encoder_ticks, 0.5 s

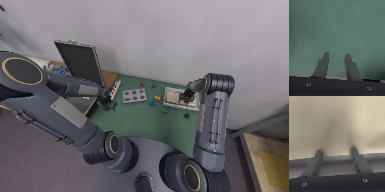R joints -12 63 -26 78 5 42 -5, 564 -206 832, 0 0 -100, 3 -100 0, 56. L joints 22 11 -1 131 -33 35 3, 298 325 947, 0 0 -100, -1 -100 0, 30. Torso joints 572. Base. Head 14 54. Camera 44 18 1576, 56 14 -81, 24 -97 0
1906,2765,1749,2934,2102,2520,1987,56,2299,2170,2040,3537,1671,2447,2088,30,572,0,0,2048,2206,2666

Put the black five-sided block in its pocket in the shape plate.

1889,2727,1743,2962,2096,2533,1990,56,2299,2170,2040,3537,1671,2447,2088,30,572,0,0,2048,2207,2665
